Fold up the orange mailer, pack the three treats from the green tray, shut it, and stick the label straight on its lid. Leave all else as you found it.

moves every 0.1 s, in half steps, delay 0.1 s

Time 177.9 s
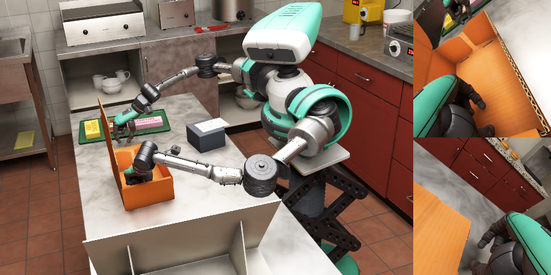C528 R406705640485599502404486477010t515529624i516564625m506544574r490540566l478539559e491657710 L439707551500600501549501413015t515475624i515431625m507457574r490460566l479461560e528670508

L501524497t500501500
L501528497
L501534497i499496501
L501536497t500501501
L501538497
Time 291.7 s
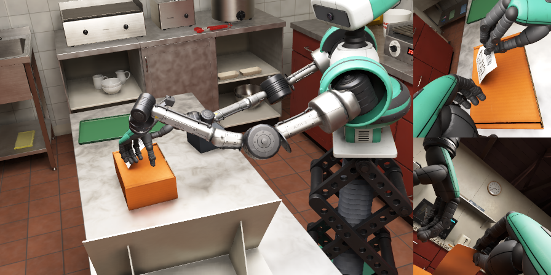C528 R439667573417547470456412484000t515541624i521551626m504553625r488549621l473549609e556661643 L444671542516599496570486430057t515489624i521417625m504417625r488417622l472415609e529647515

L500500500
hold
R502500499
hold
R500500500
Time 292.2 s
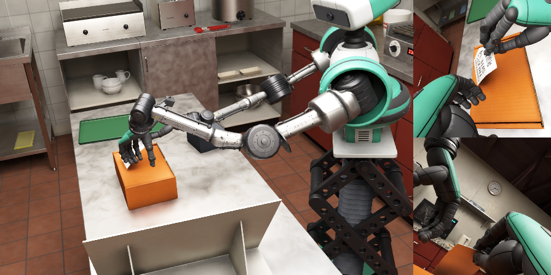C528 R439667572417547470456412484000t515541624i521551626m504553625r488549621l473549609e556661642 L444671542516599496570486430057t515489624i521417625m504417625r488417622l472415609e529647515

R499500503496504500500
R497500508490508498500e500500496
R498500510487510495500
R496500511485512496500e498496496
R498502510485512496500e498496495
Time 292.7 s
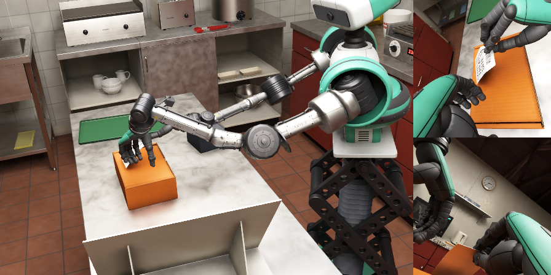C528 R439667574417547471453412493000t515541624i521551626m504553625r488549621l473549609e557662642 L444671542516599496570486430057t515489624i521417625m504417625r488417622l472415609e529647515

R498500510485510496500e498496495
R498500505489506496500e498498496
hold
hold
hold
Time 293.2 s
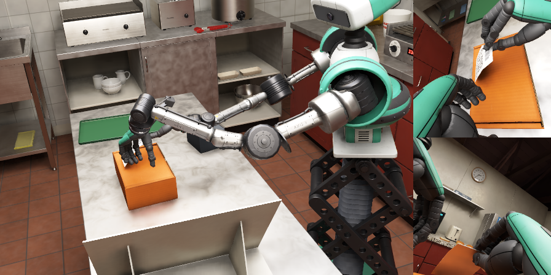C528 R438668575416547472450413504000t515541624i521551626m504553625r488549621l473549609e556661641 L444671542516599496570486430057t515489624i521417625m504417625r488417622l472415609e529647515

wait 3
R501498502
R502498504
hold
hold
R501506497500502500500 L495512518
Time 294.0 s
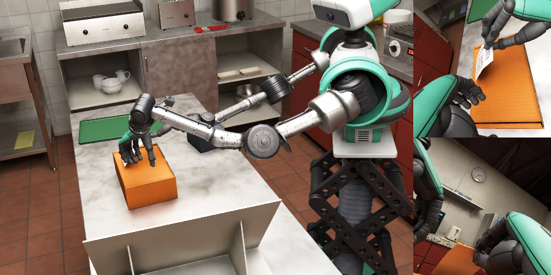C528 R438667576416547472450413504000t515541624i521551626m504553625r488549621l473549609e556661641 L444671542516599496570486430057t515489624i521417625m504417625r488417622l472415609e529647515

R503512497500504500500e498496495 L489524531
R503524497e497494497 L492520526
R503532501e496492500
R508536503501500497500e498494505
R513532505502500495500e498496516
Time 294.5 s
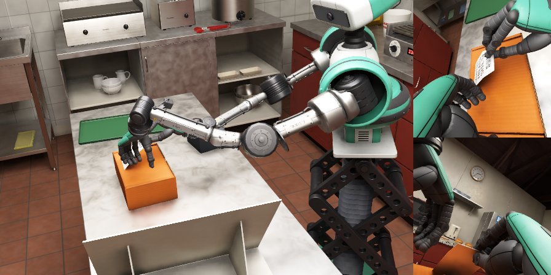C528 R438672575416547473450413505000t515541624i521551626m504553625r488549621l473549609e556660640 L442675546516599496570486430057t515489624i521417625m504417625r488417622l472415609e528647518

R518532505502500495500e500498520
R518534505501498493500e498498521
R516532506501498493500e499496518
R516532506502498495500e501502517
R511520504501500497500
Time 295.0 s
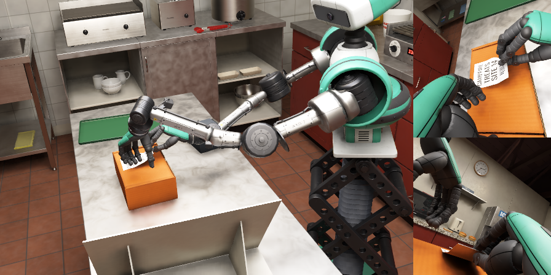C528 R442682577418551473446416504000t515541624i521551626m504553625r488549621l473549609e555659645 L442675546516599496570486430057t515489624i521417625m504417625r488417622l472415609e528647518

hold
hold
hold
Rt502510497i499492497m501496498 L492512536
Rt503517493i498489495m501494497r500499499 L480524570
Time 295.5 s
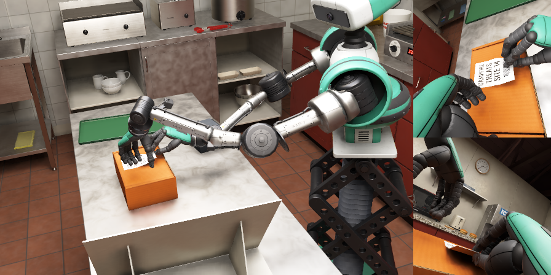C528 R444684577419552473445417503000t515540624i521551626m504553625r488549621l473549609e556660646 L442675546516599496570486430057t515489624i521417625m504417625r488417622l472415609e528648518

Rt503520491i498487494r500498499 L478528584500502500500
Rt503521491i499486494m500492496 L480528574
L487528556500500500500
Rt503522491i499485494 L492528536
Ri494486493 L495526518
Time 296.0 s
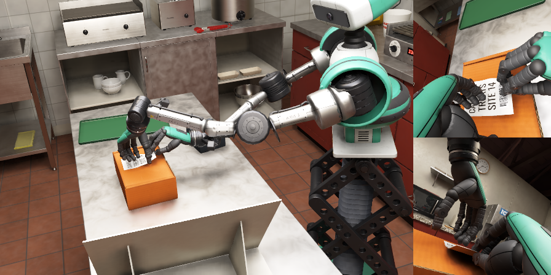C528 R444684577419552474445417503000t516541624i525550625m504553625r488549621l473549609e556660646 L437682563517599496569486429057t515489624i521417625m504417625r488417622l472415609e525643531

Ri493486493 L498526505
Rt503525489i492485493r501498499 L502530499
Rt504528486i494484492m501492496r501496498 L503536497
Rt505532484i499484493 L503536497i499495501
Rt504525489i499488495m500494497r501496498 Li499493501
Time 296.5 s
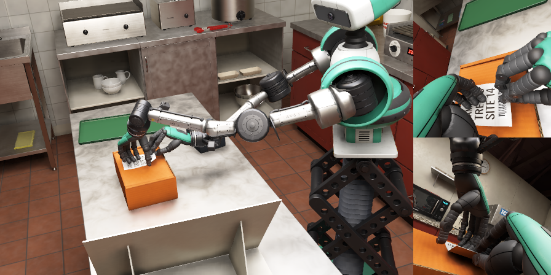C528 R444684577419552474445417503000t515540625i521548625m504551624r488551621l473549609e556660645 L436685566514599498570489429054t515489624i522422625m504419624r488417622l472415609e525644533

R496494502t501508497i500496498m500498499r500498499 Li499491501m499497502
R495492502t500499500i500501500m499501500r500500499l500501500 Li499490501m499496502
R495490502t500499500i499502500m500502500r500501500l500502500 Li499488501m499495502r500498500
R493490503t500500499i500507502m500503500r500502500l500503500 Li499488501
R492490501t500500499i500506501m500503500r500503501l500503500 Li499487501m499494503
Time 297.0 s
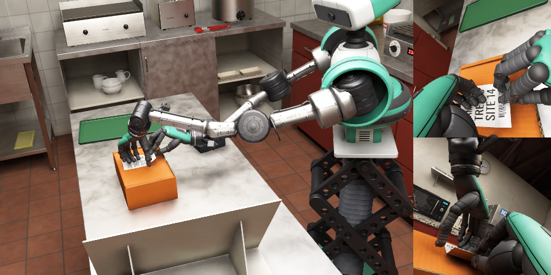C528 R444684577419552473445417503000t515535626i521547624m504552624r488551621l473550609e555660645 L436685566513599499570490429053t515489624i521422625m504420624r488417622l472415609e525644533

R492492501t499498499i500510501m500506501r500508500l499507500 Li499486501
R492492501t499493499i500513500m500511501r500511500l499514500 Li499486500
R490492502t499487498i500518500m500512500r500514500l499517500 Li500486500m500493503
Rt499486498m500513500r500509500l500516500 Li500486499r500501500
Rt500489497i500512500m500509500r500510500 Li500486499
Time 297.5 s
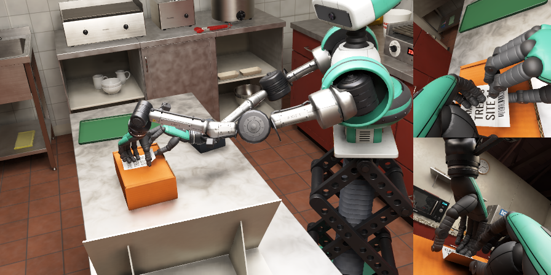C528 R443681577419552473445416503022t515525625i521560625m504563625r487563621l472564610e555659645 L436685566513599499570490429055t515489624i520419626m504419625r488416622l472415609e525645532

R501500502t500494498l501506500 Lm499492503
R509498505
R516498506 Li500492500m499490503
R518496507t499500500 Li501494500
R523496507t499501500 Li500496500m498488503
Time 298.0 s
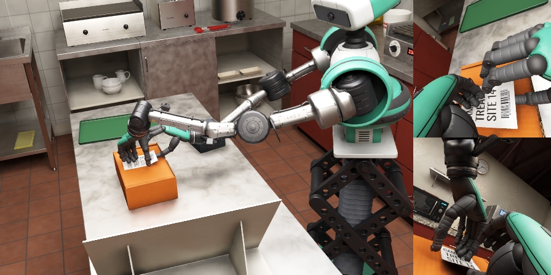C528 R443682578419552474446416503042t515515623i521572625m504572625r487573621l473575610e555660647 L436685567513599499570490429058t515489624i521411625m505421625r488417622l472415609e525645532

R523498507t499502500 Li500499500m498487503
R525502511t500504501 Li500501500m497486503
R523504512t500505501 Li500503500
R514504507 Li500505500m498486503
R501504502 Li500506500m498485503
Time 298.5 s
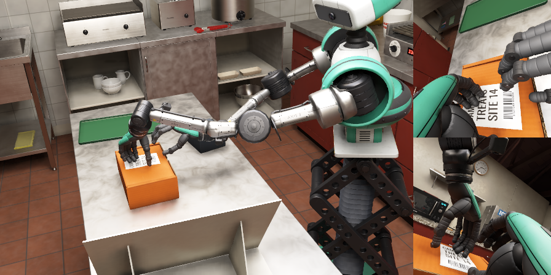C528 R451681581419552474445416503039t515519624i521572625m504572625r487573621l473575610e558662655 L436685567513599498570490429060t515489624i521409625m504420625r488417622l472415609e525645533

Li500507500
L502534490i500506500m497484503
Li500505500m497483503
Li500502500
Lm497483502
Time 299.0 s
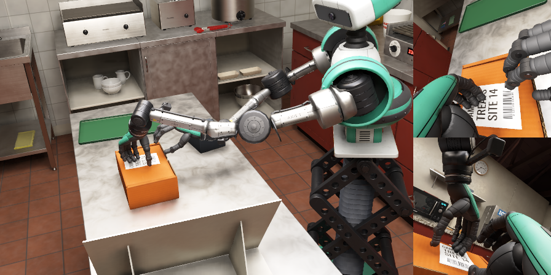C528 R452681581419552473445416503036t515521624i521572625m504572625r487573621l473575610e558662656 L436685567513599498570490429056t515489624i521417625m504419625r488417622l472415609e525645532

R491506500 Li500499500m497482502
R488508499
R488510497 Lm497482503
R488508497
Lm497482503
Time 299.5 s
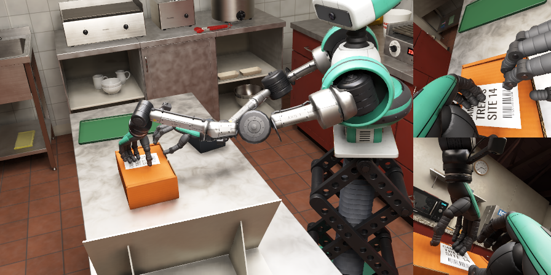C528 R451681581419552473445416503036t515521624i521572625m504572625r487573621l473575610e558662655 L437685567513599498570490429056t515489624i521418625m504418624r488417622l472415609e525645532

Lm497481503
hold
R492502506t500497500i500503500m500504500r500503500l500503500 L499530494
R485486535t500492500i500508500m500508500r500508500l500508500e498484531 L502512495
R475470568501498497500t500497500i500503500m500503500r500503500l500503500e499472557 L508494499497502493500
R473464577506490493500t500494500i500506500m500506500r500506500l500505500e502460569 L523486507m498483502
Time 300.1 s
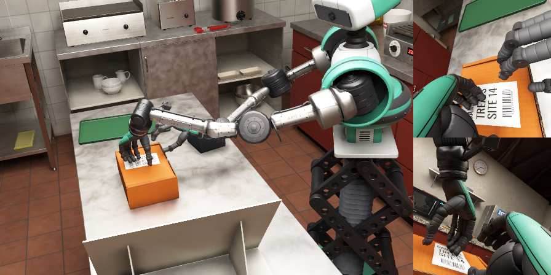C528 R450679585419552474445416503046t515517624i521577625m504577625r487578621l473581610e558661657 L437684566514599497570489429059t515489624i521417625m503413626r488417622l472415609e525645532

R475464572510482489500t500490500i500509500m500509500r500509500l500509499e501452567 L540488515m500492501
R481462561514478487500t500487500i500513500m500513500r500513500l499512498e497440558 L543498514m501503500
R483466551517474484500 L536512508m502514499
R481468547519472483500 L519526503499500498500m502515498
R478470549519472483500l500501500 L507534501m502511498
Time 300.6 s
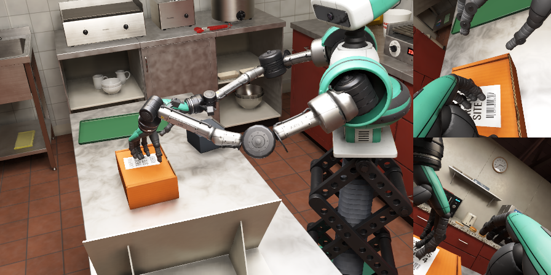C528 R444670602431564467437424483071t515504624i521590625m504590625r487591621l472592608e557647673 L445684569515599496569487428061t515489624i521417625m503409627r488417622l472415609e529654527

R476472550517472484500 L502530499m501508499
R475470548516472482500 L503524497m501507500
R477470547518472481500 L504504494m501506501
R476468545519472483500 L508484494m501506502e495488493
R478472545517474484500 L520478500
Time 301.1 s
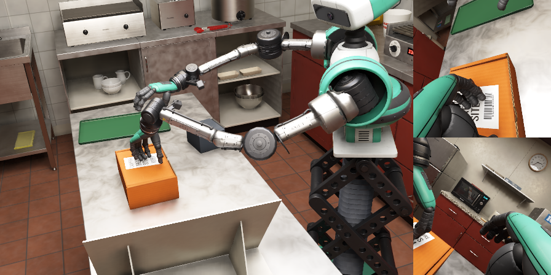C528 R439663615451579463435439455073t515503624i521591625m504591625r487591621l472593608e554627675 L446685570515599497569487428056t515489624i521417625m504418624r488417622l472415609e530655527

R481472541515476485500 L533482510m500499501
R492480527511484491500 L536500513m500497500
R500490511 L527514508
R500500504502498499500 L514526503
R499502503 L505532502
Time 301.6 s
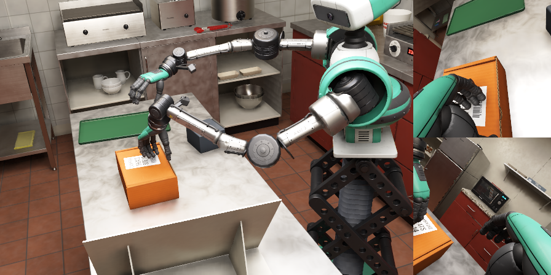C528 R436658622464586465438450440073t515503624i521591625m504591625r487591621l472593608e550623662 L453685572516599496568486428057t515489624i521417625m505418625r488417622l472415609e532659523

L500524500
Lt500501500i500498500m499496501r500498500l500498500
L502494490t500507500i500492500m499489502r500491500l501496500
L505462481t500508500i500489500m499486502r500489500l501495500
L505438467i500493500m500487501r500492500
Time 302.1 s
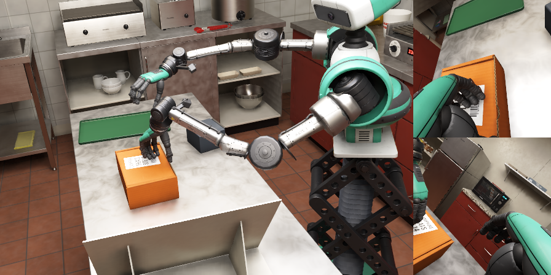C528 R436659622464587465438450440073t515503624i521591625m504591625r487591621l472593608e549624661 L453685571515599496568486428065t515493624i521413625m504413625r488412622l472411609e533660522

L510432452i500498500m500497500r500498500l500497499
L514440437i500501500m500502499r500501500
L517446429m500504500r500502500
L515450426i500501500
L515452426
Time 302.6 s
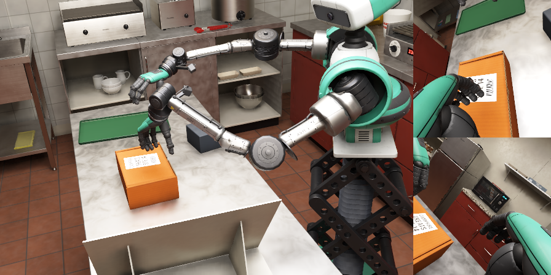C528 R436658622464587465438450440073t515503624i521591625m504591625r487591621l472593608e549624662 L456669556516599496568486428074t515497624i521409625m504408625r488408622l473408608e533656514

L515450426
L516452427
L511466451
L505486481
hold
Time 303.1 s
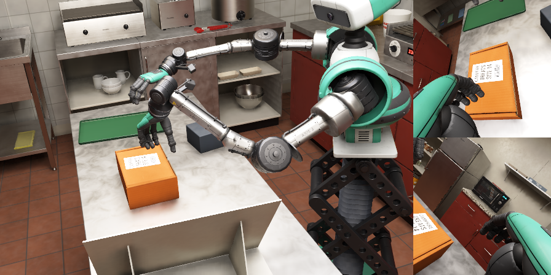C528 R436658622464587465438450440073t515503624i521591625m504591625r487591621l472593608e549624662 L460658540516599496568486428073t515497624i521409625m504409626r488409622l473408608e535652505

hold
hold
hold
R502496499 L502496499
R502486499e501492497 L502488499e504488498
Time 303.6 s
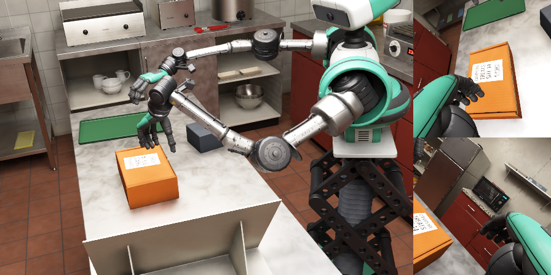C528 R436659622464587465438450440073t515503624i521591625m504591625r487591621l472593608e549624662 L460658540516599496568486428073t515497624i521409625m504409626r488409622l473408608e534652505

R500470500e503482488 L501472502e504472500
R502456499e503472481 L501456502e503458503
R504450498e503468477 L503450501e502454505
R502454499501500502500e502470471 L502458499e504458505
R500456500e497472444 L500460500e506458504
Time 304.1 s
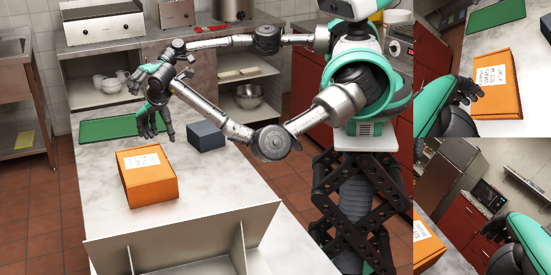C528 R436648622464586465438450440073t515503624i521591625m504591625r487591621l472593608e550618658 L460648540516599496568486428073t515497624i521409625m504409626r488409622l473408608e534644506

R502458499e498468425 L500462500e506456504
R505452498e500456441 L500458500e505454502
R505448498e505454476 L500462500e505458502
R505454502501502502500e506458499 L500464500e505462502
R503450503e506456504 L501464502e506460504
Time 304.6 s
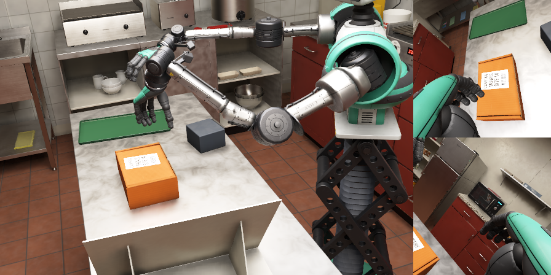C528 R437636622463586466438449440073t515503624i521591625m504591625r487591621l472593608e550608646 L460638540516599496568486428073t515497624i521409625m504409626r488409622l473408608e535632507

R503442501501500502500e506450504 L500458500e503454503
R504446498e503454503 L500460500e503458503
R504454498e503458503 L500462500e503462503
R502458499e503460503 L500466500e503464503
R500466500499500503500e502464504 L500472500e505468502
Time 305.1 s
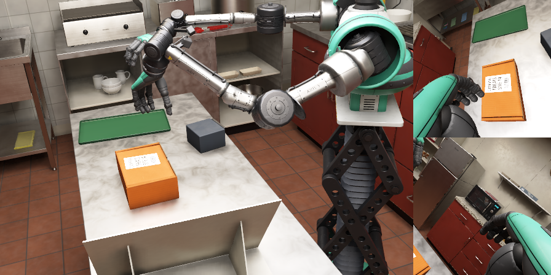C528 R438622622462586466439449440073t515503624i521591625m504591625r487591621l472593608e551596647 L460627540516599496568486428073t515497624i521409625m504409626r488409622l473408608e536620508

R500482500e502478504 L500486500e505480502
R501496502500500500500
hold
hold
hold
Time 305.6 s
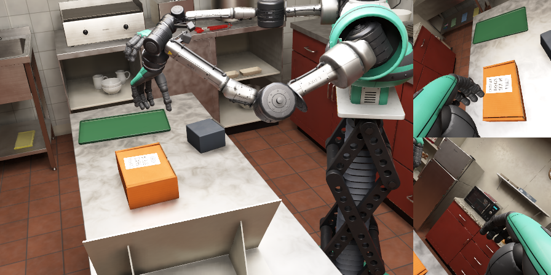C528 R438619622461586466439449440073t515503624i521591625m504591625r487591621l472593608e552591647 L460625540516599496568486428073t515497624i521409625m504409626r488409622l473408608e537616508

hold
R502496499 B497497505
B489490517
B480481532
B473475542
